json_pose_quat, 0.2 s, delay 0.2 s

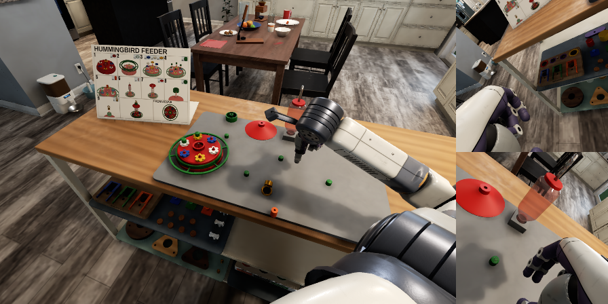R 387 -471 103, 1 0 -100, 53 -85 0, 28, tips 15 26 124, 24 68 125, 6 68 125, -10 40 66, -22 39 60. L 450 340 76, 8 -4 -100, -90 42 -9, 23, tips 17 -20 106, 16 -73 108, 6 -44 74, -10 -40 66, -21 -39 59. Base. Head -33 44. Camera 119 -45 546, 61 -39 -69, -54 -84 0
{"right": {"position": [0.387, -0.471, 0.103], "rotation": [0.001, -0.962, -0.273, -0.006], "gripper": 0.028, "thumb": [0.015, 0.026, 0.124], "index": [0.024, 0.068, 0.125], "middle": [0.006, 0.068, 0.125], "ring": [-0.010, 0.040, 0.066], "little": [-0.022, 0.039, 0.060]}, "left": {"position": [0.450, 0.340, 0.076], "rotation": [0.024, -0.537, 0.842, -0.039], "gripper": 0.023, "thumb": [0.017, -0.020, 0.106], "index": [0.016, -0.073, 0.108], "middle": [0.006, -0.044, 0.074], "ring": [-0.010, -0.040, 0.066], "little": [-0.021, -0.039, 0.059]}, "base": [0.000, 0.000, 0.000], "head": [-0.573, 0.761]}

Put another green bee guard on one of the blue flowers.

{"right": {"position": [0.296, -0.532, 0.086], "rotation": [-0.001, -0.992, -0.124, -0.002], "little": [-0.021, 0.039, 0.060]}, "left": {"position": [0.450, 0.341, 0.076], "rotation": [0.024, -0.537, 0.842, -0.038]}}
